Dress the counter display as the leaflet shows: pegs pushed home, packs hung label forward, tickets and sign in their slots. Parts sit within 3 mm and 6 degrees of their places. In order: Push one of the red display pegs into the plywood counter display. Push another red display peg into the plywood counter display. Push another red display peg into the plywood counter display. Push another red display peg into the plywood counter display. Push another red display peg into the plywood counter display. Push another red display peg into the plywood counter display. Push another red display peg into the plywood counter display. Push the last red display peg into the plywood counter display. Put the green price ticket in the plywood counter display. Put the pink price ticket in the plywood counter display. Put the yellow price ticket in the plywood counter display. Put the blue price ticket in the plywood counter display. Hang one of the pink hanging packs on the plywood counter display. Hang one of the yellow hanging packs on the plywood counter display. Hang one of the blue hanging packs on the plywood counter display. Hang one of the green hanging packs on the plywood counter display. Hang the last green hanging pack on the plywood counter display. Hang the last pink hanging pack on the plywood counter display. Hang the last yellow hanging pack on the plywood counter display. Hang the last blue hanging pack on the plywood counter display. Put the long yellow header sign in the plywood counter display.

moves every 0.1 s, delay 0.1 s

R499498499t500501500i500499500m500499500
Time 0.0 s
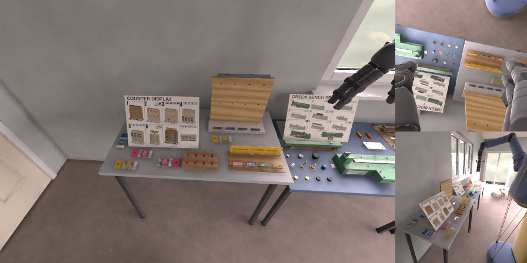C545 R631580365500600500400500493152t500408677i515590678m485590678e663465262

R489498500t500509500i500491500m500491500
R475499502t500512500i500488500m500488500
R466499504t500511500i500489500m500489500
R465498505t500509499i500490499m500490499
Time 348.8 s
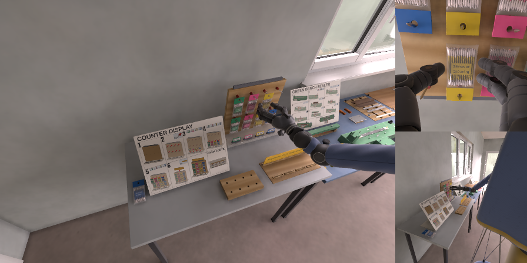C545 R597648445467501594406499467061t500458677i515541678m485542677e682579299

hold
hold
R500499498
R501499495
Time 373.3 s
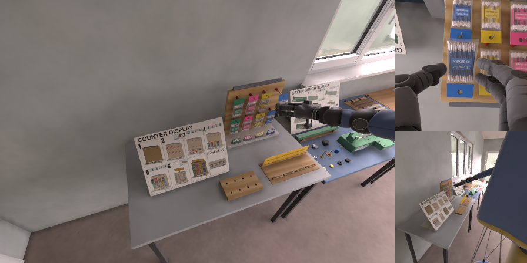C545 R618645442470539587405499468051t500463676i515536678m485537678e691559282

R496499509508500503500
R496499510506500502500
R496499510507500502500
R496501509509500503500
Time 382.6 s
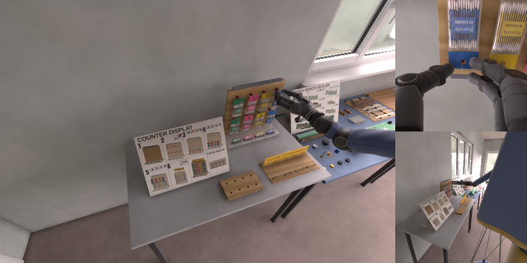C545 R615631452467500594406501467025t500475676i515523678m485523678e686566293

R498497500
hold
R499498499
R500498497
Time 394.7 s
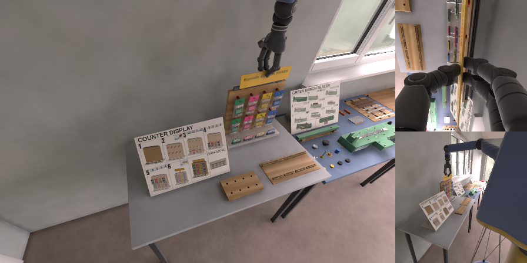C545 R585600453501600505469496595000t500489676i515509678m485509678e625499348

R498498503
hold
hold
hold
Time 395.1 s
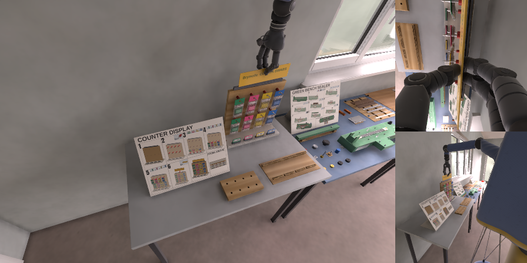C545 R584600455501600505469495595000t500489676i515509678m485509678e623499349

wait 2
R498498498
hold
R499498498
R499498498
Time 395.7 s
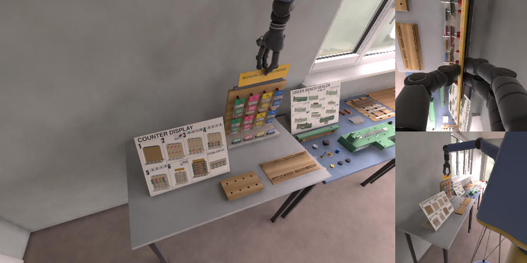C545 R584600455501600505469495595000t500489676i515509678m485509678e623499348

hold
hold
R495498501501500501500
R492497504502501501500
R492499504502501501500
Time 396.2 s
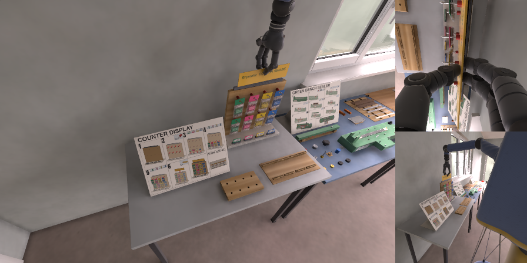C545 R583600456500600507469494595000t500489676i515509678m485509678e623499349

R494502503502500500500
R497504500
R498504499
R498503498
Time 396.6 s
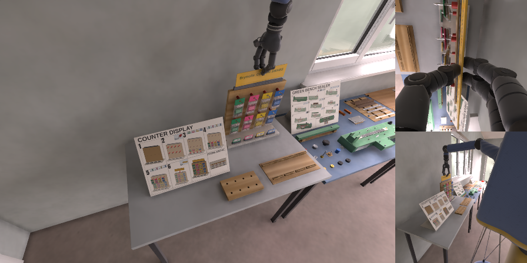C545 R581602457500600508469492595000t500489676i515509678m485509678e623501349

R497502498
R497501497
R496500497500500501500
R498500498
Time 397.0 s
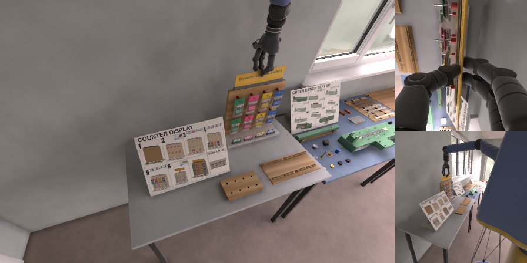C545 R580603457500600508470492595000t500489676i515509678m485509678e624501349

R499501498499500502500
R499502498
R499504499
R499505499500500501500
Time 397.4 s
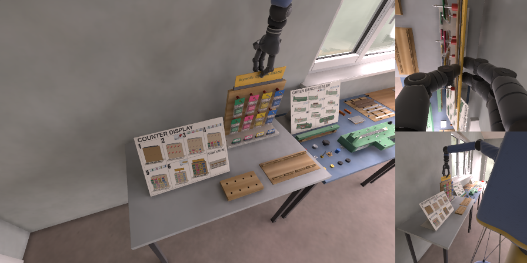C545 R581605457498600507470492595000t500489676i515509678m485509678e624503350

R499505498
R498502498
hold
hold
Rt500508497i500494498m500494498
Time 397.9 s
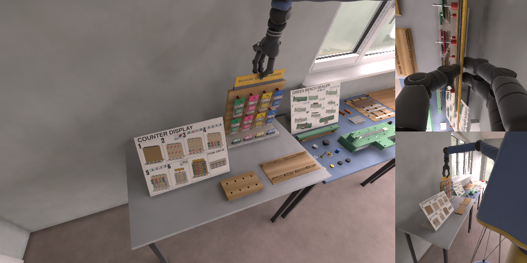C545 R581606457497600507470492595000t500489676i515510678m485510678e625504350

Rt500501500i500499500m500499500
R498499498t500499500i500501500m500501500
Rt500497500i500503500m500503500
Rt500496499i500504499m500504499
Rt500493500i500508500m500507500
Rt500485500i500515500m500515500
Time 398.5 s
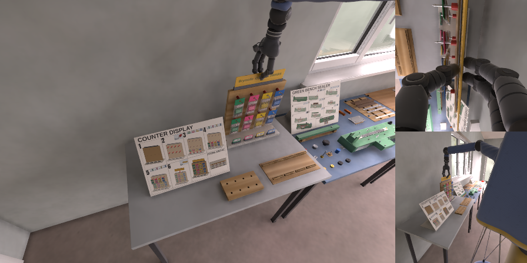C545 R581607456497600507470492595007t500484676i515514678m485514677e626504350

Rt500478500i500520500m500521500
Rt500480500i500520500m500520500
hold
hold
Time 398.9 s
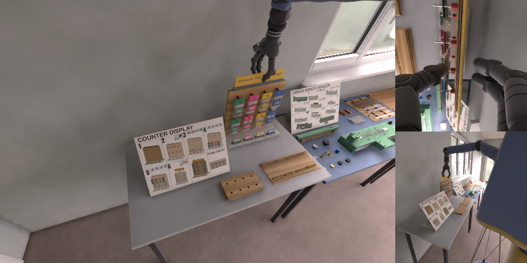C545 R581607456497600507470492595050t500462676i515535678m485535678e626504350

hold
R499495499
R499486499e493495502
R498477499e492490500
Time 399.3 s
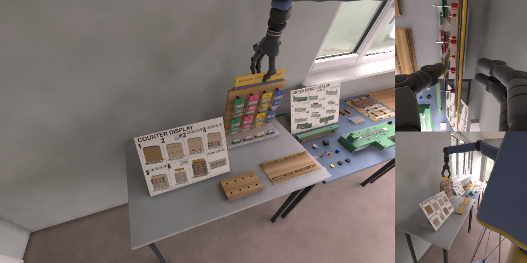C545 R581605457497600507470492595054t500461676i515538678m485537678e625503349

R498472498
R500472491502500500500
R502473477505500501500
R505479464509500503500e546492464
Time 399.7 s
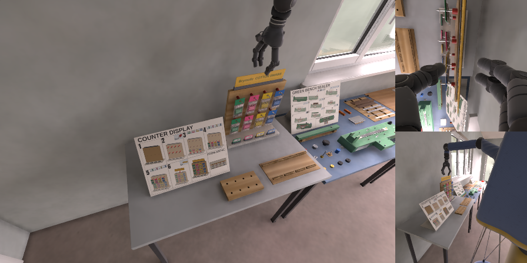C545 R581593452497599511470488595054t500461676i515538678m485538678e631497343

R506489457511500504500e555498456
R504498453512500504500e557510455
R502501453512499505500e557519454
R502501452512499505500e556525452
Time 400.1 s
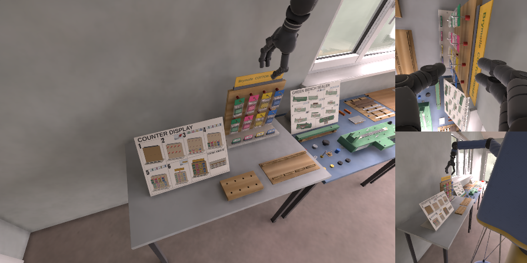C545 R583591435491595529471470591055t500461676i515538678m485538678e654499323

R503501451512499505500e554530450
R504502449512499505500e551533447
R504501448513500505500e548538445
R504501453512500505500e540540450
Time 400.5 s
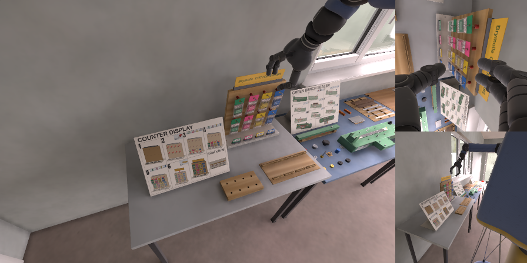C545 R585592414485587547473451583055t500461676i515538678m485538678e676512300

R503500463509499504500e530535459
R501500479505499502500
hold
R497500500499500500500
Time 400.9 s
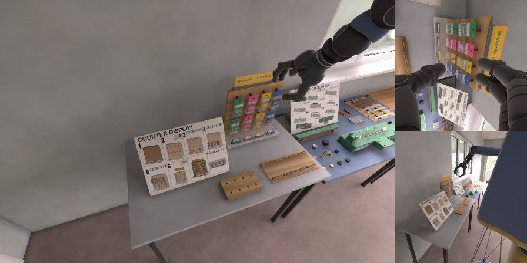C545 R585593405482581555474442577055t500461676i515538678m485538678e684521290

R498499500
hold
hold
hold
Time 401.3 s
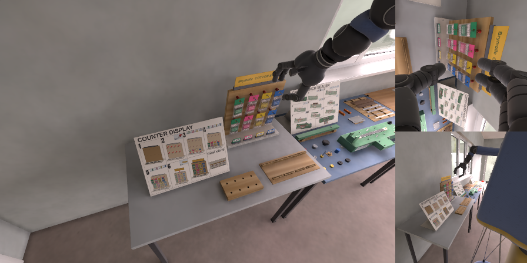C545 R586593404482582554474443578055t500461676i515538678m485538678e684521289

hold
hold
hold
hold
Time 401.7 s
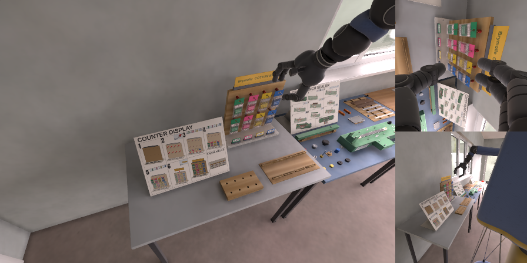C545 R586593404482582554474443578055t500461676i515538678m485538678e684521290

hold
hold
hold
hold
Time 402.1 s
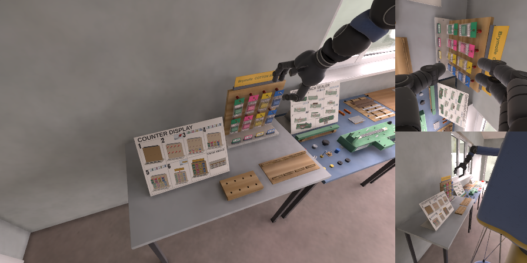C545 R586593404482582554474443578055t500461676i515538678m485538678e684521290

hold
